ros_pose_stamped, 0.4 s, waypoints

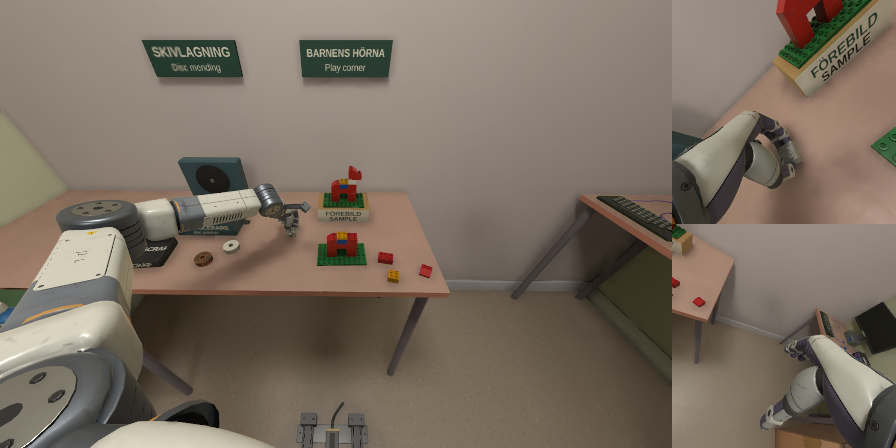R 400 -380 324, 0 0 -100, 100 0 0, 96, tips 15 -12 123, 21 106 124, 4 106 125, -13 107 122, -28 104 102. L 637 429 20, 0 0 -100, -96 -27 0, 25, tips 15 -27 124, 24 -67 125, 6 -67 125, -10 -40 63, -21 -40 57. Base. Head 23 39. Camera 129 34 555, 71 31 -63, 40 -92 0
right_pose: {position: {x: 0.4004, y: -0.3802, z: 0.3235}, orientation: {x: -0.707, y: -0.707, z: 0.000, w: 0.000}}
right_gripper: {position: 0.0960}
right_thumb: {thumb_x: 0.0149, thumb_y: -0.0120, thumb_z: 0.1231}
right_index: {index_x: 0.0211, index_y: 0.1056, index_z: 0.1242}
right_middle: {middle_x: 0.0039, middle_y: 0.1063, middle_z: 0.1253}
right_ring: {ring_x: -0.0125, ring_y: 0.1067, ring_z: 0.1216}
right_little: {little_x: -0.0281, little_y: 0.1044, little_z: 0.1022}
left_pose: {position: {x: 0.6369, y: 0.4287, z: 0.0201}, orientation: {x: 0.797, y: -0.604, z: 0.000, w: 0.002}}
left_gripper: {position: 0.0251}
left_thumb: {thumb_x: 0.0152, thumb_y: -0.0270, thumb_z: 0.1239}
left_index: {index_x: 0.0239, index_y: -0.0672, index_z: 0.1253}
left_middle: {middle_x: 0.0057, middle_y: -0.0671, middle_z: 0.1253}
left_ring: {ring_x: -0.0099, ring_y: -0.0400, ring_z: 0.0631}
left_little: {little_x: -0.0208, little_y: -0.0396, little_z: 0.0568}
base: {forward: 0.0000, left: 0.0000, turn_left: 0.000}
head: {pan: 0.407, tilt: 0.682}

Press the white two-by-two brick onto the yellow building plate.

left_pose: {position: {x: 0.6367, y: 0.4189, z: 0.0584}, orientation: {x: 0.799, y: -0.601, z: 0.000, w: 0.001}}
left_gripper: {position: 0.0104}
left_thumb: {thumb_x: 0.0201, thumb_y: -0.0668, thumb_z: 0.1051}
left_index: {index_x: 0.0211, index_y: -0.0452, index_z: 0.1173}
left_middle: {middle_x: 0.0051, middle_y: -0.0461, middle_z: 0.1153}
left_ring: {ring_x: -0.0099, ring_y: -0.0400, ring_z: 0.0592}
left_little: {little_x: -0.0209, little_y: -0.0397, little_z: 0.0539}
base: {forward: -0.0001, left: -0.0001, turn_left: 0.000}
